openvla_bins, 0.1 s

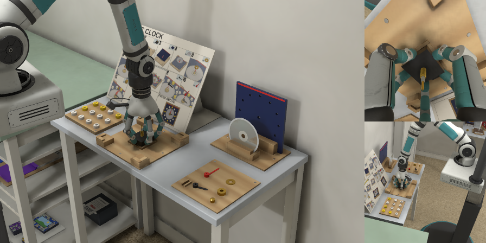R -128 46 1732, 0 87 49, 71 -35 62, 57, tips 0 -38 146, 33 -12 146, 21 28 146, -22 29 146, -34 -12 146. Base. Camera 923, -1 -87 -49

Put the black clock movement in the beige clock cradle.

128 129 129 127 129 127 68 128 128 128 128 128 128 128 128 128 128 128 128 128 128 128 128 128 128
